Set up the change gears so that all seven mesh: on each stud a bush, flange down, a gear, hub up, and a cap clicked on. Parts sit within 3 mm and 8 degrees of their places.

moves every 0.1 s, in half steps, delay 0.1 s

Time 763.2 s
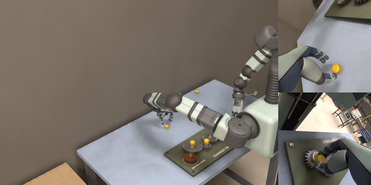C531 R614776630500600500464500407017t513523604i520551606m505553605r491536547e664673658 L520786648500600500416500445039t512486604i520435606m506435605r492466555e527708578

R497504489
hold
hold
hold
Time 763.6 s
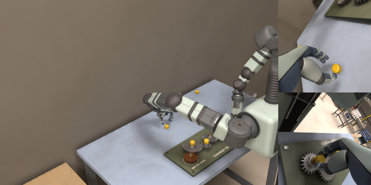C531 R613777627500600500464500407017t513523604i520551606m505553605r491536547e662673658 L520786649500600500416500445039t512486604i520435606m506435605r492466555e527708578

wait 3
R503500500
hold
R501500499
hold
R500500497501498499500 L503498497
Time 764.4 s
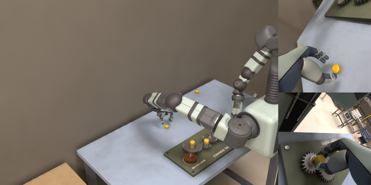C531 R613777627500600500464500407017t513523604i520551606m505553605r491536547e662673658 L520786649500600500416500445039t512486604i520435606m506435605r492466555e527708578

R501502496505498494500
R501506493509500492500
R500510492508500494500
R500512494
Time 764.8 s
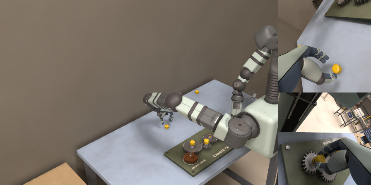C531 R613778627503600503465504407017t513523604i520551606m505553605r491536547e659672657 L520786649500600500416500445039t512486604i520435606m506435605r492466555e527707578

R501508499
hold
hold
hold
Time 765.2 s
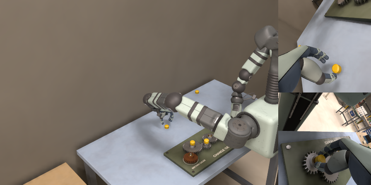C531 R613780627504600505465506406016t513523604i520550606m505553605r491536547e657673657 L520786648500600500416500445039t512486604i520435606m506435605r492466555e527707578

R501508499t504527489i497486494m499489495r500501500
R501516499t505532486i497483493m499486494
R501516499t505533485
R501512499
